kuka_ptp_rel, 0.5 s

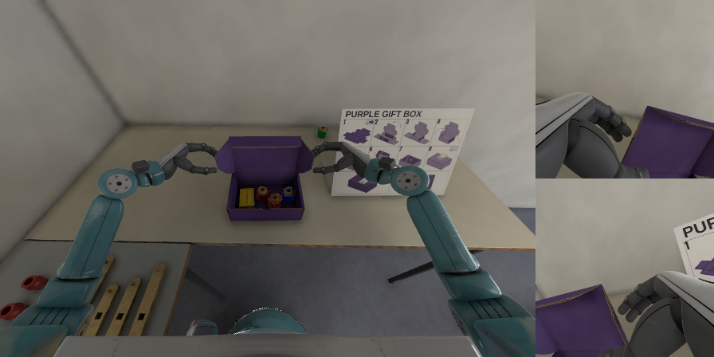R joints 21 31 -9 109 72 -47 36, 531 -144 966, 9 91 -40, 99 -6 9, 49, tips 15 14 125, 21 78 125, 5 78 125. L joints 18 28 -3 110 72 -51 33, 527 160 966, 11 -91 -40, -99 -8 -10, 46, tips 16 -18 124, 21 -77 125, 4 -81 125. Torso joints 283. Base. Head 0 50. Camera 154 0 1334, 64 0 -77, 0 -100 0

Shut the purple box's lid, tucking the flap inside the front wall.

R: PTP_REL {A1 8.16, A2 -4.87, A3 4.63, A4 -21.59, A5 29.65, A6 -12.73, A7 -41.91}
R: GRIP(45.4)
R: SET_thumb({thumb_x 0.1, thumb_y 2.6, thumb_z -0.4})
R: SET_index({index_x 0.0, index_y -1.5, index_z -0.5})
R: SET_middle({middle_x 0.3, middle_y -1.2, middle_z 0.5})
L: PTP_REL {A1 9.02, A2 -2.75, A3 3.21, A4 -21.07, A5 27.31, A6 -11.42, A7 -37.99}
L: GRIP(45.1)
L: SET_thumb({thumb_x -0.5, thumb_y 6.5, thumb_z 0.6})
L: SET_index({index_x 0.0, index_y -3.2, index_z 0.1})
L: SET_middle({middle_x 0.0, middle_y 1.1, middle_z 0.4})
